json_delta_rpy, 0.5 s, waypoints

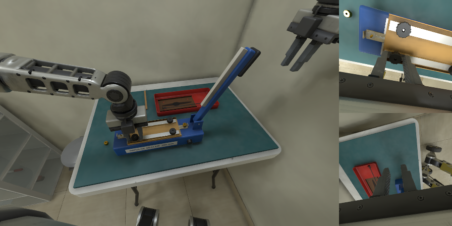R 532 -284 323, 0 0 -100, -94 -34 0, 24. L 347 176 110, 0 0 -100, 36 -93 0, 33. Base. Head 9 47. Camera 119 13 499, 67 11 -73, 16 -99 0

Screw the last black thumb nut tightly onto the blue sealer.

{"right": {"position": {"x": 0.3, "y": 0.4, "z": -0.1}, "rotation": {"roll": -0.2, "pitch": -0.2, "yaw": 0.0}}, "left": {"position": {"x": -0.1, "y": 0.3, "z": 0.3}, "rotation": {"roll": -0.3, "pitch": -0.4, "yaw": 60.2}}, "base": {"forward": -0.3, "left": -0.1, "turn_left": 0.0}, "head": {"pan": -0.1, "tilt": -0.1}}
